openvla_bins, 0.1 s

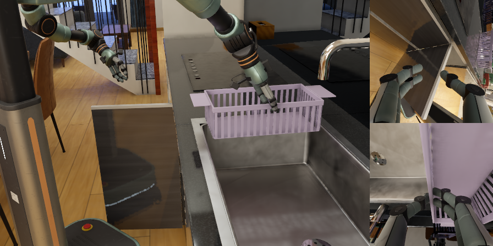R 264 -52 1146, 50 80 33, -9 -33 94, 0, tips 0 -8 145, 12 8 146, -12 9 146. L -286 -222 1793, 63 77 -14, 33 -42 -85, 35, tips 0 26 145, 12 -25 147, -12 -26 147. Camera 1086, -4 -92 -39

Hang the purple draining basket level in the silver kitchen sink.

128 130 125 129 128 127 0 128 128 128 128 128 128 128 128 128 128 128 128 128 128 128 70 128 128 128 128 128 128 128 128 128
